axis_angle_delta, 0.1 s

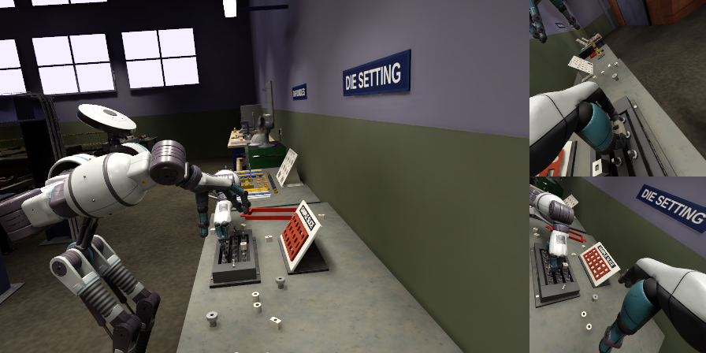R 777 -509 1183, 12 16 -98, 58 79 20, 119, tips 21 -14 152, 30 130 154, 6 130 155. L 661 -190 962, 0 -4 -100, -25 97 -4, 14, tips 21 -33 153, 23 -80 155, 9 -55 78. Base. Camera 1060 -1370 1497, -17 96 -22, 98 16 -8

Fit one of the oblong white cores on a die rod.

right position: 0.0 0.0 0.0; thumb: 0.0 0.0 0.0
left position: -0.1 0.0 -1.0; rotation: -0.18 0.13 0.98 0.2; gripper: 0.0; thumb: 0.1 -1.4 -0.4; index: 0.2 1.3 -0.3; middle: 0.0 0.0 0.0
base: 0.0 0.0 0.0
